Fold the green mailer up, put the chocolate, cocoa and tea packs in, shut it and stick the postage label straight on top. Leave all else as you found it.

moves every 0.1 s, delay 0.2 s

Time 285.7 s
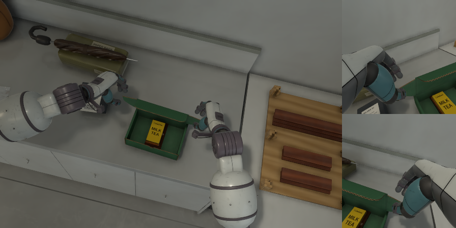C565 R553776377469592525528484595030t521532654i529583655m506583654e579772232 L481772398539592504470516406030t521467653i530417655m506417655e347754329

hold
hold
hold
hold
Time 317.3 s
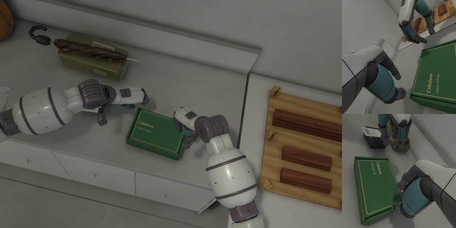C565 R542795373501600498444502583021t522535653i530575655m506576654e590753246 L492790397520595525411529465014t521466653i523418655m508446593e352755331

R520499503500482501500t499505500i500495500m500495500 L473501494505483493500
R520498504500482500500t499505500i500494500m500495500 L473501494505483493500
R520499504500482500500t500505500i500494500m500495500 L472502495505483493500
R520499504500482500500t500505500i500495500m500495500 L473503495505483494500
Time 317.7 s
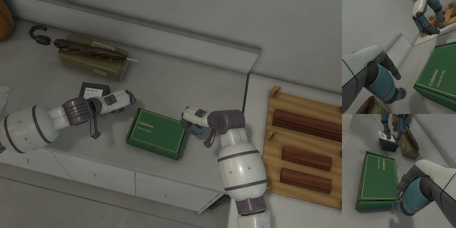C565 R551794374500600499424501565008t521541653i530569655m506570654e590750250 L480789394523590536426541447014t521466653i523418655m508446593e343767316

R519499504500483500500t500505500m500496500 L473504495505483494500
R511499502500489500500t500505500 L473504495505483494500e495529459
R504500500t500505500 L473504494504483493500
L473503494505483493500
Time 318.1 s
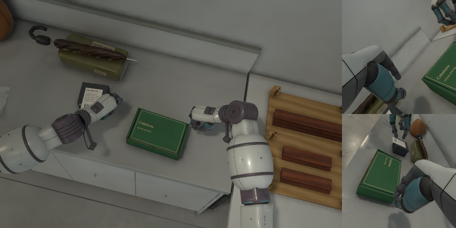C565 R558794376499600500411499546000t521547653i530565655m506565655e588748256 L468789392522585548445551434014t521466653i523418655m508446593e339779299

Rt501509497i500494497m500497498 L473504494505483494500
Rt502520492i499486494m501493497 L474505495505482494500
Rt503524490i499483493m501492496 L474504495504482494500
Rt502515494i500488495m500497498 L474505495504482494500e515524456
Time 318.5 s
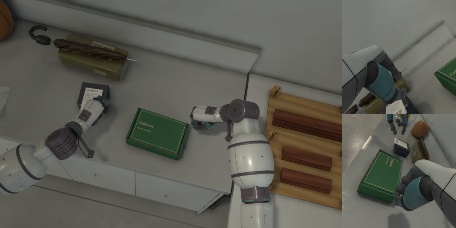C565 R558794376500600500411500546000t521551653i530564654m506562653e588748257 L457790390519579558468561427014t521466653i523418655m508446593e342790281

Rt501507497i501494497m500501500 L474504495505483494500
Rt501499500i501499500m500503502 L474505495505483494500
Rt500499500 L475505495504483494500
Ri500499500m500501501 L484504497502488497500
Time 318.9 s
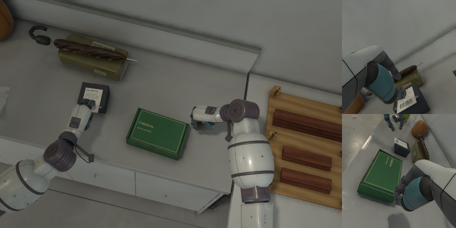C565 R558794376500600500411500546000t521551652i531565655m506562653e588748257 L445790388512574567492567427014t521466653i523418655m508446593e348799263

L495503499501495500500
hold
hold
hold
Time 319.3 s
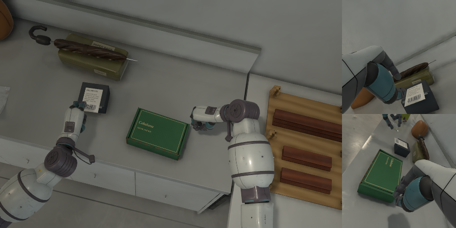C565 R558794376500600500411500546000t521549652i531565655m506563654e588747257 L441791387507572569501569428014t521466653i523418655m508446593e352802257

Ri499498499
hold
R499500500
Rt501502500
